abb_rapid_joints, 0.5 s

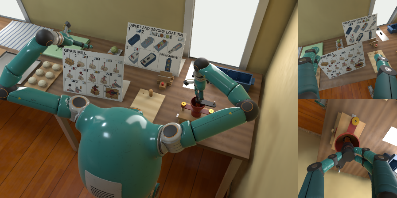R joints 105 84 -73 118 -75 93 -147, 411 -268 241, 6 -5 -100, 90 42 3, 26, tips 0 -21 145, 12 22 146, -12 23 146. L joints 95 131 -30 122 -62 75 -74, 341 366 512, 79 -7 -61, -22 -96 -18, 126, tips 0 75 145, 12 -74 147, -12 -74 147. Torso joints 463. Base. Camera -520 -388 1338, 58 26 -77, 36 -93 -4
T_ROB_R: MoveAbsJ [105.3,84.0,-73.0,118.2,-74.9,93.2,-146.9], vmax, fine, tool0;
T_ROB_R: g_MoveTo 26.3;
T_ROB_R: Set_thumb [0.0,-20.7,145.3];
T_ROB_R: Set_index [11.5,22.0,146.4];
T_ROB_R: Set_middle [-11.5,23.5,146.2];
T_ROB_L: MoveAbsJ [95.2,130.8,-30.4,122.4,-61.8,75.4,-73.8], vmax, fine, tool0;
T_ROB_L: g_MoveTo 126.1;
T_ROB_L: Set_thumb [0.0,75.1,145.4];
T_ROB_L: Set_index [11.5,-74.1,146.5];
T_ROB_L: Set_middle [-11.5,-74.1,146.5];
Set_torso [463.3];
Set_base [0.0,0.0,0.0];

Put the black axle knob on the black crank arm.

T_ROB_R: MoveAbsJ [105.4,83.2,-73.7,117.7,-75.1,93.9,-130.2], vmax, fine, tool0;
T_ROB_R: g_MoveTo 11.5;
T_ROB_R: Set_thumb [0.0,-7.8,141.1];
T_ROB_R: Set_index [11.5,11.6,143.6];
T_ROB_R: Set_middle [-11.5,12.8,143.4];
T_ROB_L: MoveAbsJ [95.1,130.7,-30.3,122.3,-61.9,75.4,-73.8], vmax, fine, tool0;
Set_base [-0.1,0.1,0.0];
